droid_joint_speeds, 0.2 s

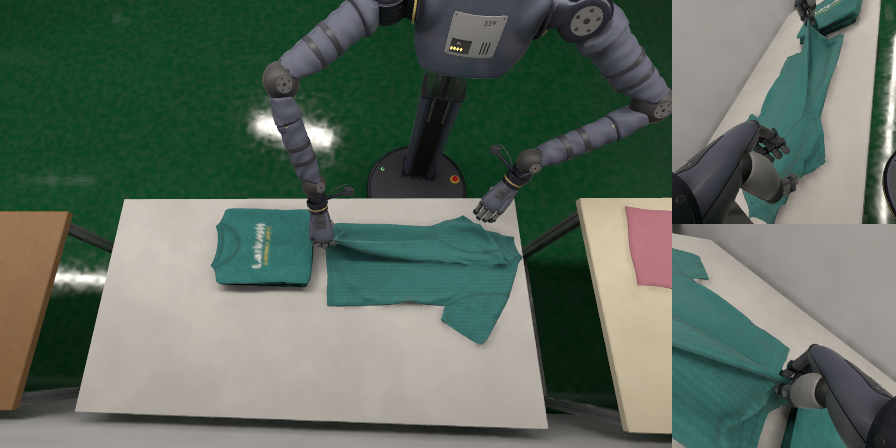R joints 74 47 -131 77 154 11 -46, 559 -306 908, 5 10 -99, 97 24 7, 0, tips 16 46 124, 22 57 127, 3 48 126, -13 47 122, -28 48 109. L joints 22 57 -75 115 9 -39 48, 364 174 921, 0 0 -100, -83 56 0, 30, tips 16 -26 123, 21 -71 125, 4 -71 125, -13 -70 122, -28 -72 109. Torso joints 925. Base. Camera 909 -145 2107, -32 -12 -94, -19 98 -6

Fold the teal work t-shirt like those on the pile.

[0.00, 0.00, 0.00, 0.00, 0.00, 0.00, 0.00, 1.00, 0.000, 0.000, 0.000, 0.000, 0.000, 0.000, 0.000, 0.000, 0.000, 0.000, 0.000, 0.000, 0.000, 0.000, 0.000, -0.38, -0.29, 0.31, 0.02, -0.53, -0.51, 0.65, 0.91, 0.008, -0.116, -0.034, 0.000, 0.056, -0.017, 0.000, 0.025, -0.013, 0.000, 0.000, 0.000, 0.000, 0.000, 0.000, 0.000, 0.000, 0.000, 0.00]
